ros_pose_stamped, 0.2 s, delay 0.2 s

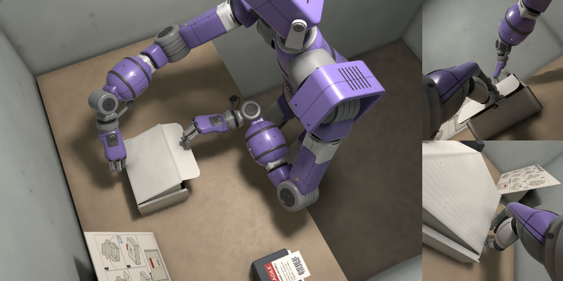R 614 -55 878, 17 -1 -98, 7 100 0, 24, tips 15 27 125, 21 66 125, 4 66 125, -13 67 122. L 384 -21 927, 72 -6 -69, -69 6 -72, 0, tips 12 -50 120, 23 -47 124, 3 -54 126, -12 -51 122. Base. Camera 548 552 2092, -18 -41 -90, -91 41 0
right_pose: {position: {x: 0.6136, y: -0.0555, z: 0.8778}, orientation: {x: 0.033, y: 0.996, z: -0.003, w: 0.088}}
right_gripper: {position: 0.0245}
right_thumb: {thumb_x: 0.0153, thumb_y: 0.0267, thumb_z: 0.1245}
right_index: {index_x: 0.0211, index_y: 0.0665, index_z: 0.1253}
right_middle: {middle_x: 0.0041, middle_y: 0.0659, middle_z: 0.1251}
right_ring: {ring_x: -0.0127, ring_y: 0.0667, ring_z: 0.1218}
left_pose: {position: {x: 0.3837, y: -0.0213, z: 0.9269}, orientation: {x: -0.623, y: 0.677, z: -0.288, w: 0.265}}
left_gripper: {position: 0.0000}
left_thumb: {thumb_x: 0.0123, thumb_y: -0.0498, thumb_z: 0.1203}
left_index: {index_x: 0.0229, index_y: -0.0466, index_z: 0.1245}
left_middle: {middle_x: 0.0029, middle_y: -0.0543, middle_z: 0.1259}
left_ring: {ring_x: -0.0124, ring_y: -0.0506, ring_z: 0.1215}
base: {forward: 0.0000, left: 0.0000, turn_left: 0.000}

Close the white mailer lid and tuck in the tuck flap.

right_pose: {position: {x: 0.6132, y: -0.0553, z: 0.8771}, orientation: {x: 0.032, y: 0.996, z: -0.003, w: 0.088}}
right_thumb: {thumb_x: 0.0160, thumb_y: 0.0267, thumb_z: 0.1246}
right_index: {index_x: 0.0214, index_y: 0.0669, index_z: 0.1255}
right_middle: {middle_x: 0.0042, middle_y: 0.0653, middle_z: 0.1253}
left_pose: {position: {x: 0.3974, y: -0.0219, z: 0.9089}, orientation: {x: -0.609, y: 0.660, z: -0.324, w: 0.297}}
left_gripper: {position: 0.0004}
left_thumb: {thumb_x: 0.0113, thumb_y: -0.0458, thumb_z: 0.1213}
left_index: {index_x: 0.0250, index_y: -0.0505, index_z: 0.1254}
left_middle: {middle_x: 0.0032, middle_y: -0.0539, middle_z: 0.1258}
left_ring: {ring_x: -0.0126, ring_y: -0.0500, ring_z: 0.1216}
base: {forward: -0.0001, left: 0.0000, turn_left: 0.000}
